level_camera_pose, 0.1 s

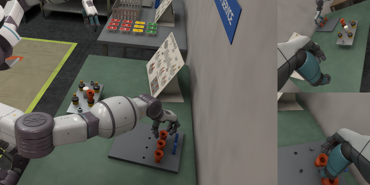R 174 904 922, 0 100 0, 88 0 48, 51, tips 21 22 153, 33 94 155, 9 94 155. L -256 678 1570, 0 100 0, -62 0 78, 50, tips 21 -23 153, 30 -93 155, 6 -94 154. Base. Camera 981, 4 59 81, 100 -6 0
R543726481500600500588500548051t500500500i500500500m500500500 L436669642500600500438500578050t500500500i500500500m500500500 B500500500

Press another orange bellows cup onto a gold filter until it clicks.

R544729481501600500588500548051t500500501m500501500 L436669642500600500438500578049
